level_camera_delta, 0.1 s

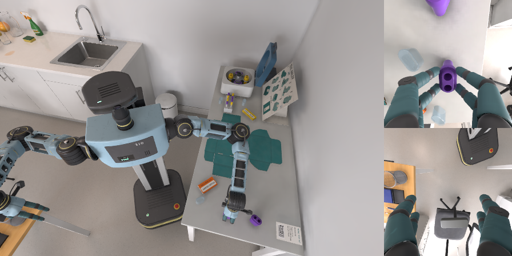R -687 823 197, 0 100 0, 100 0 -7, 112, tips 19 -66 131, 19 66 131, -19 66 131, -19 -66 131. L 183 1033 244, 0 100 0, -31 0 -95, 25, tips 19 20 131, 19 -21 131, -19 -21 131, -19 21 131. Base. Camera 1094, -1 79 61, 100 1 0

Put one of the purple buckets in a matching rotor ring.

R500500500t500500500i500500500m500500500r500500500 L501490501500501500484t500483494i500526488m500526488r500474488 B500500500
